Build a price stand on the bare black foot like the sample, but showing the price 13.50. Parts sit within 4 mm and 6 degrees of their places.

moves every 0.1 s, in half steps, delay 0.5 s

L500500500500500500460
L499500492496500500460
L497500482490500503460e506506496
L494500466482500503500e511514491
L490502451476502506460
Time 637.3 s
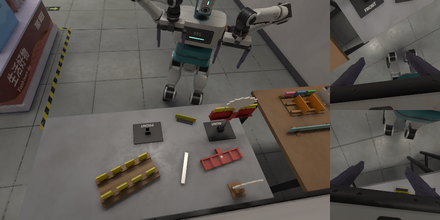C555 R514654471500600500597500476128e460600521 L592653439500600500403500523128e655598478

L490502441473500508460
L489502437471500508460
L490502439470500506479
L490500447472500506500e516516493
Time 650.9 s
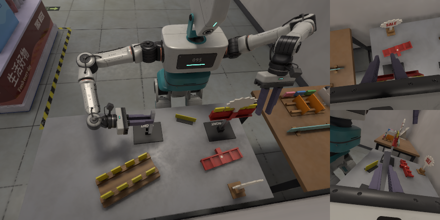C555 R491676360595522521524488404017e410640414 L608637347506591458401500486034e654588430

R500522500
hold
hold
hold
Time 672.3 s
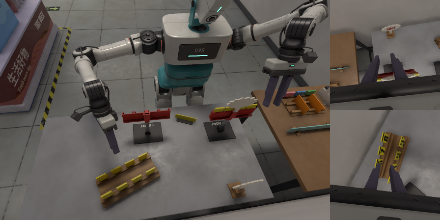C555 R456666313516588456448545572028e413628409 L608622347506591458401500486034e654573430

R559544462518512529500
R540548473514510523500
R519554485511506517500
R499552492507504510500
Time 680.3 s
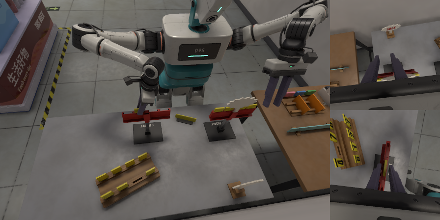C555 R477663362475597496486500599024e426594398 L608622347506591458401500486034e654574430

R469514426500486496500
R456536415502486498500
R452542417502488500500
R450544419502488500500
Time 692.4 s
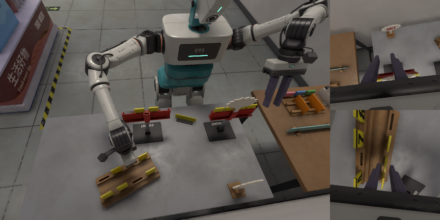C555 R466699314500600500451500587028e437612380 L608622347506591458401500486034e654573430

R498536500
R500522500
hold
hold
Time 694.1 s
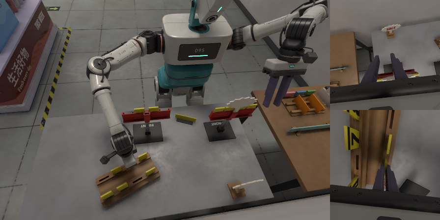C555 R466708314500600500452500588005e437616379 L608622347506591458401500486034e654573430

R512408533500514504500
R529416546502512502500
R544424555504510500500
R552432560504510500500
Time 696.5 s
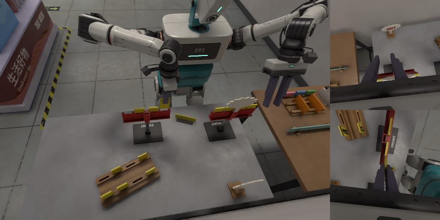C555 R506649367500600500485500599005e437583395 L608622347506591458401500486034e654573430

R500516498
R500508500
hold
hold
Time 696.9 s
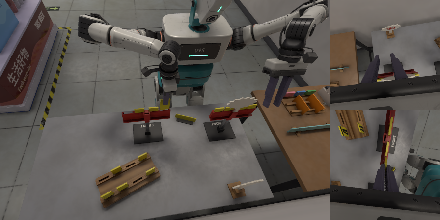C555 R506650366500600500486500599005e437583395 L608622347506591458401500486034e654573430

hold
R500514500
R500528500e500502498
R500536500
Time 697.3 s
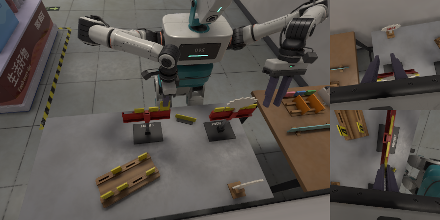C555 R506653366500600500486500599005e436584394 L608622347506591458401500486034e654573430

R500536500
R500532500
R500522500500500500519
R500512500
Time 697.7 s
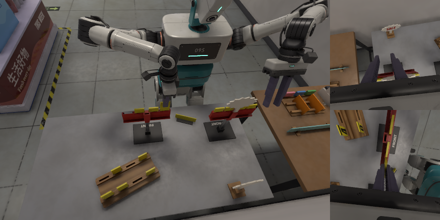C555 R507655366500600500486500599005e436585394 L608622347506591458401500486034e654573430

R500506500
hold
hold
hold
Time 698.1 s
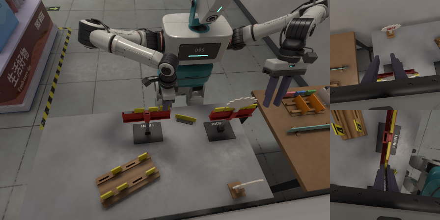C555 R506662366500600500486500599005e436586393 L608622347506591458401500486034e654573430

hold
hold
R500478500
R500454498500500500504
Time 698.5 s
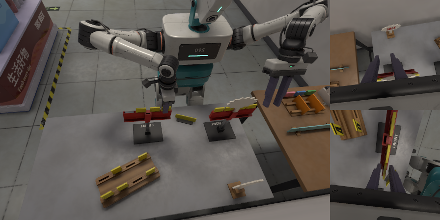C555 R506663366500600500486500599024e436587392 L608622347506591458401500486034e654573430

R495438490500498500500
R490440477500494500500
R476478450500488498500
R463522427502482498500
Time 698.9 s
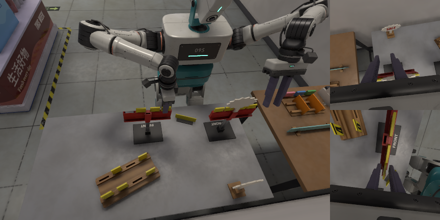C555 R506663366500600500486500599024e436587392 L608622347506591458401500486034e654573430

R456550419502482500500e495532482
R456560423500484500500e497530482
R457564429498484500500
R455570431498484500500
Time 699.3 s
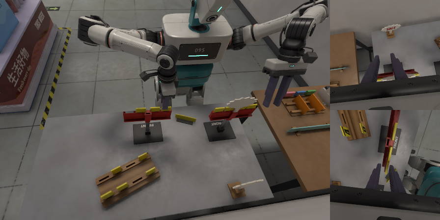C555 R505651362501600499482501598028e436584394 L608622347506591458401500486034e654573430

R457574433498486502500
R459576435498486502500
R461576437496486500500
R462578441496486500500
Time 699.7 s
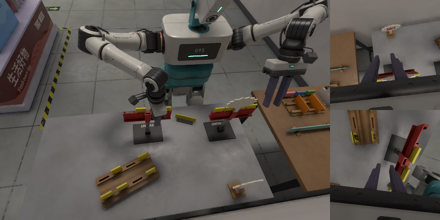C555 R495662345502600502470499595028e435591391 L608622347506591458401500486034e654573430

R473578458496488502500
R484576475498492502500
R493562488498496500500e507522487
R500544496e506508494
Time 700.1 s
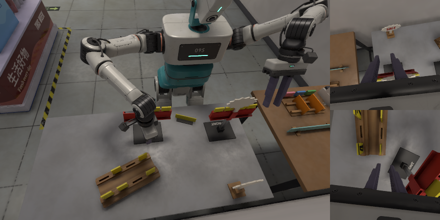C555 R486678330501600501459499591028e436599385 L608622347506591458401500486034e654573430

R502524500e502504498
hold
hold
hold
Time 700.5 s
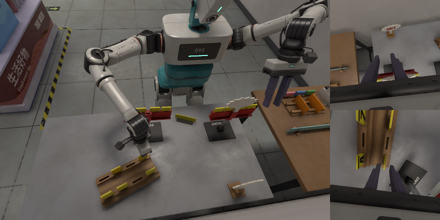C555 R481695322500600501452499588028e437607381 L608622347506591458401500486034e654573430

R500516502
R500534502
R500540502
R500534500
R500520500
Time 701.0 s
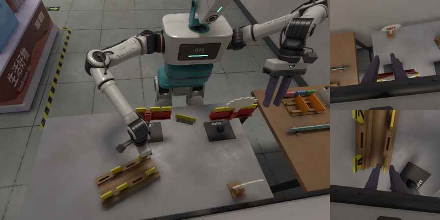C555 R481699322500600500452500588028e438609380 L608622347506591458401500486034e654573430

hold
R500500500
R500500500500500500472
hold
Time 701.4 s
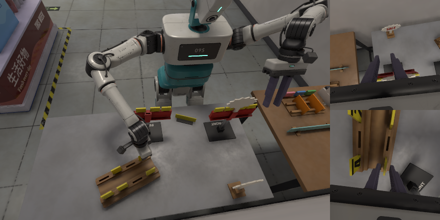C555 R481705322500600500452500588028e439611379 L608622347506591458401500486034e654573430

hold
hold
hold
hold
hold
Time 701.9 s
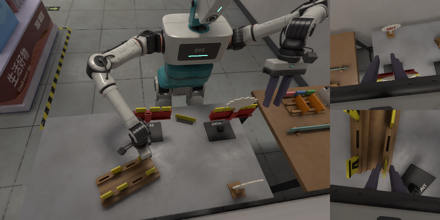C555 R481708322500600500452500588028e439613379 L608622347506591458401500486034e654573430

hold
R500480500
R500458500
R498440504
R497430510502504502500
R492418523502508502500
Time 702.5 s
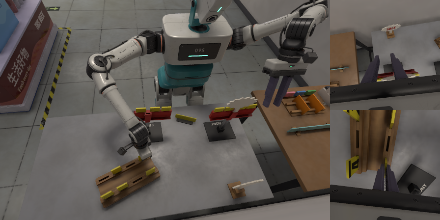C555 R481708322500600500452500588005e439613379 L608622347506591458401500486034e654573430

R486412535502510502500
R483412541504512502500
R483416545504514502500e479466536
R483416545502512502500
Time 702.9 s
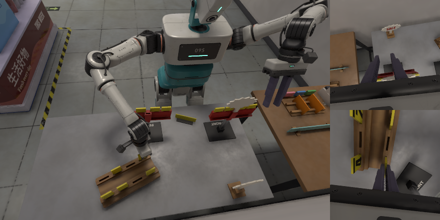C555 R481700323500600500452501588005e437609380 L608622347506591458401500486034e654573430

R483416547502512502500
R481416547502512502500
R480418550502512502500
R480420552498514502500
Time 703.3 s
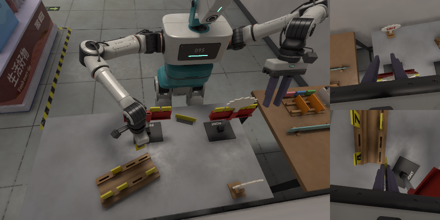C555 R478681329499600501458499591005e432603387 L608622347506591458401500486034e654573430

R480424556496514502500
R476428560498516502500e477490544
R472440562500516504500e479494542
R476478552500514504500e478508534
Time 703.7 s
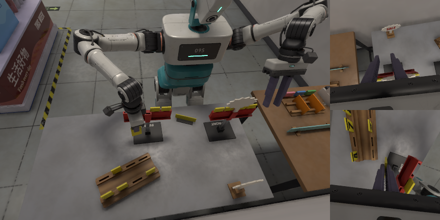C555 R474662340498600501467498594005e427597396 L608622347506591458401500486034e654574430

R483516535502510504500
R489534519502506502500
R496534506
R500520500
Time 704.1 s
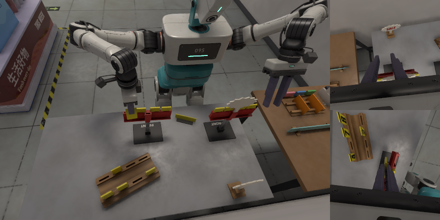C555 R469645352497600499478501598005e421595406 L608622347506591458401500486034e654573430

hold
hold
hold
R502508498
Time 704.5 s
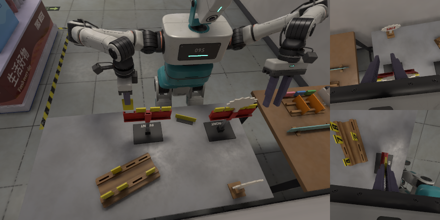C555 R465645360495600499486500599005e417598411 L608622347506591458401500486034e654573430

R506514496
R504516498
R500516500
hold
R500504500
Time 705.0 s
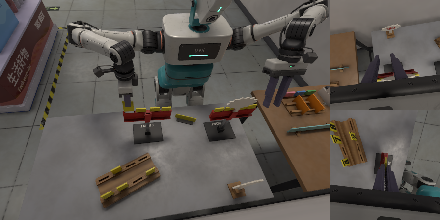C555 R465648360495600499486500599005e416600411 L608622347506591458401500486034e654573430

hold
hold
R498512500
R498526500
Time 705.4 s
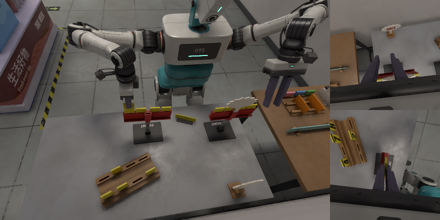C555 R466651360495600499486500599005e416601411 L608622347506591458401500486034e654573430

R498536500
R498538500
R498532500
R498522498500500500519
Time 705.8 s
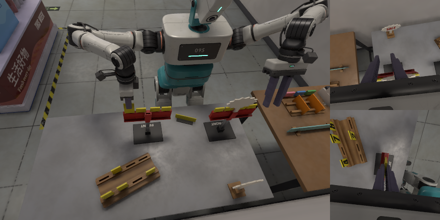C555 R466651360495600499486500599005e416601411 L608622347506591458401500486034e654573430

R500512500
R500506500
hold
R500500500
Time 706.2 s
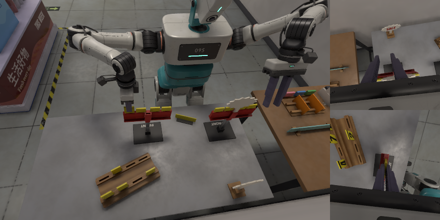C555 R465659360495600499486500599005e415604411 L608622347506591458401500486034e654573430

hold
hold
hold
hold
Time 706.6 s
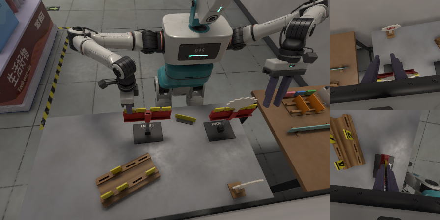C555 R465662360495600499486500599006e414605411 L608622347506591458401500486034e654573430

hold
hold
hold
hold
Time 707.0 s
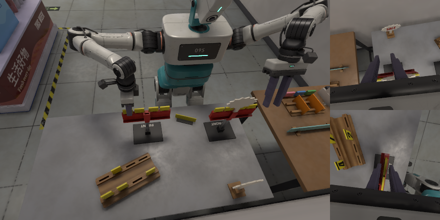C555 R465662360495600499486500599024e414605411 L608622347506591458401500486034e654573430

R502480500
R502456498500500500540
R499442492500500500540e512468497
R491442481500498498540
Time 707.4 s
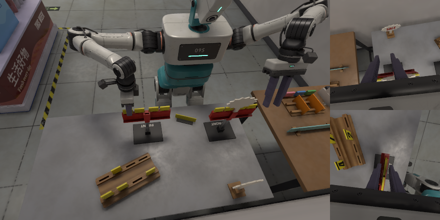C555 R465662360495600499486500599024e414605411 L608622347506591458401500486034e654573430

R471468456500498498534
R447502436500500498500
R431518431502500498500
R423520437504500500500
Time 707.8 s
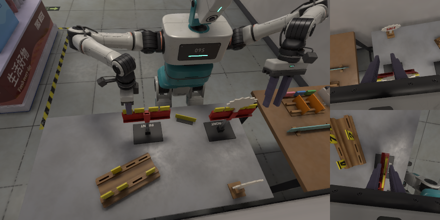C555 R465657360495600499486500599024e415604411 L608622347506591458401500486034e654573430

R422522442
R420526442500500502500
R418530444
R418530448498502504500e511500481
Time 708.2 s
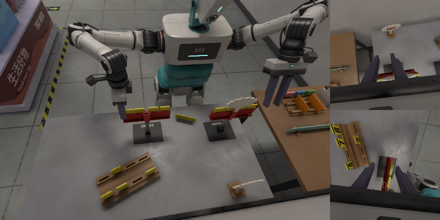C555 R459650351496600499485500599065e417600409 L608622347506591458401500486034e654573430

R420528450e514498477
R424526453496500504500e514502477
R439524466
R458516477496500502500
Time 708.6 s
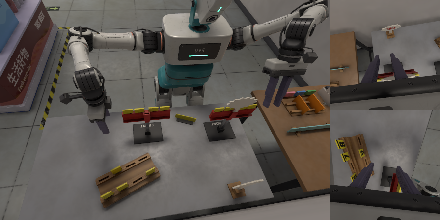C555 R442655337497600502485497599070e418602405 L608622347506591458401500486034e654573430

R479508487496500502500
hold
hold
hold
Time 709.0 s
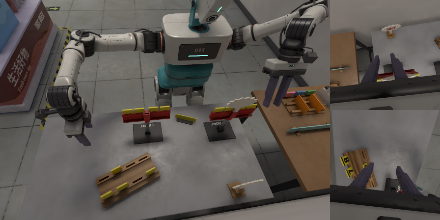C555 R425661326496600502486498599070e422602400 L608622347506591458401500486034e654573430

B500500497
B498500488
B496500474
R498500502 B495500461
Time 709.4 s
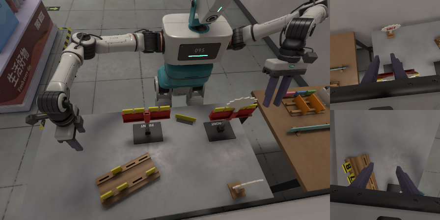C555 R419663323495600500486499599070e422603398 L608622347506591458401500486034e654573430

R496500502 L496500500 B494500450
B492501441
B491501434
R500498502 L498498500 B490501429
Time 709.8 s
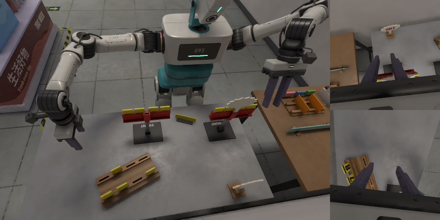C555 R417663325494600500487499599070e421603400 L606622346505591458401500488034e653573429

R500500502 B490500427
B490500427
B491501430
B491501435
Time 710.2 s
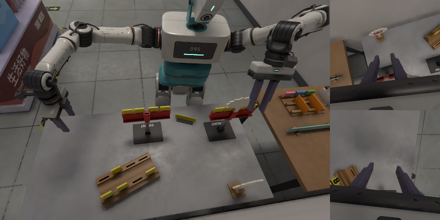C555 R398663348494600501502499600070e413603422 L588623340499591458400500502034e647573415

B492500443
L502500500 B494500453
R500500498 B496500465
B497500478
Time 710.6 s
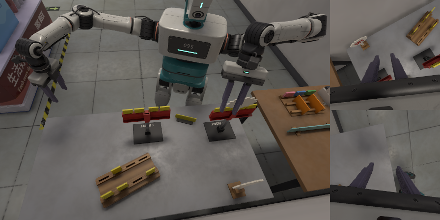C555 R376663388495600502524499597070e407603456 L559622337490591459403500525034e633573397

R502498496 L504500500 B499500491
R502500496 L504500500
hold
hold
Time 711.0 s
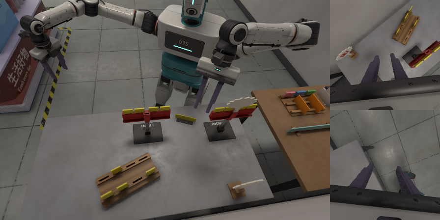C555 R365663422495600503541500591070e408603483 L537622340483591462409500541034e620573385

R498500502
hold
hold
hold
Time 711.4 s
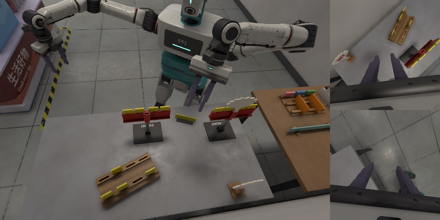C555 R364663429495600503545499589070e409603489 L532622341481591462411500545034e617573383

L508504495502494504500
L517510489506486506500
L527516482511480509500
L532520478515474511500
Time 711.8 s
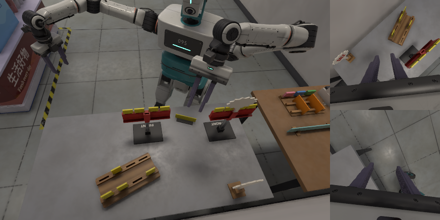C555 R364663429495600503545499589070e409603489 L532622341481591462411500545034e617574383

L538520475515472513500
L540522473515470513500
L540524473515470511500
L542526473515470511500e526520500
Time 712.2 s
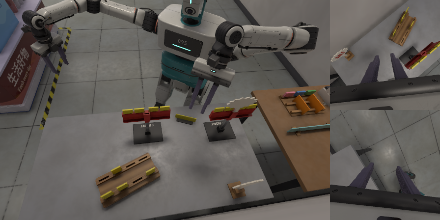C555 R364663429495600503545499589070e409603489 L535624339481591464408496539034e619575383

L544526471515470511500e528526500
L546524469515470513500e529540492
L548528466515470511500e529542492
L548526466513470511500e526532498
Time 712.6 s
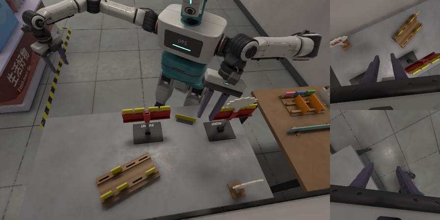C555 R364663429495600503545499589070e409603489 L543629333479593470403483516034e625580381

L548526468513470511500
L548526466515470511500
L548526468515470511500
L548524470513470511500
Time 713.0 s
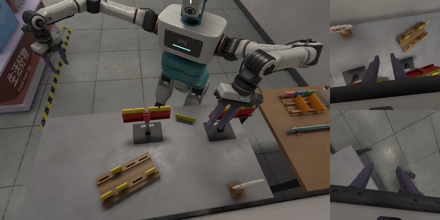C555 R363663429495600503545499589070e409603489 L553634327476594476404473491034e631587380

L546522471513470511500e520534501
L546522471513468511500e518530503
L546524473513468511500
L544524475513470511500
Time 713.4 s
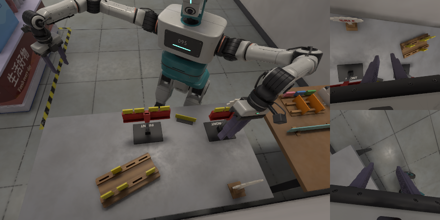C555 R364663429495600503545499589070e409603489 L564640319473594481412467466034e637594380

L546524475515470509500
L548524472515468509500
L548526472515468509500
L546526475513470509500
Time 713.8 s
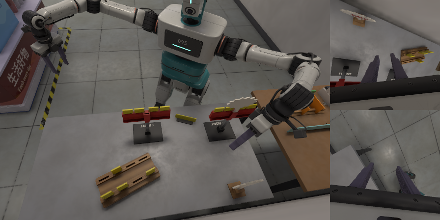C555 R364663429495600503545499589070e409603489 L574646313468593484426465443034e641600381

L546526475513470509500
L548524472515468509500
L546524475515468509500
L544522475513470509500
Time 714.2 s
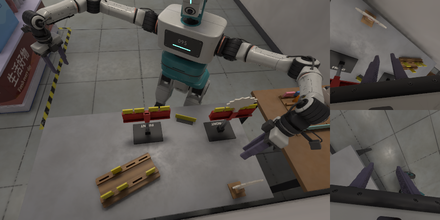C555 R363663429495600503545499589070e409603489 L585651307465592486445467423034e643605381

L544520475513470509500
L542518475513468507500
L538518477513468509500
L538520477513468509500
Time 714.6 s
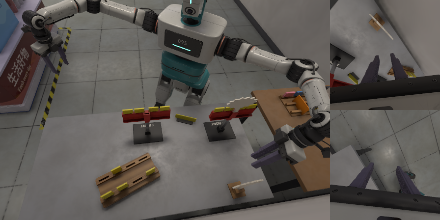C555 R364663429495600503545499589070e409603489 L595656302461591487467473409034e644608381

L537524479513468509500
L529530482513470509500
L513542483513476509500
L499552484511482507500
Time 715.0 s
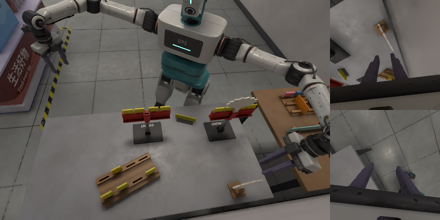C555 R364663429495600503545499589070e409603489 L605661296458590487491482402034e643609379

L487548487506490504500
L483536491
L490520497
L496506500
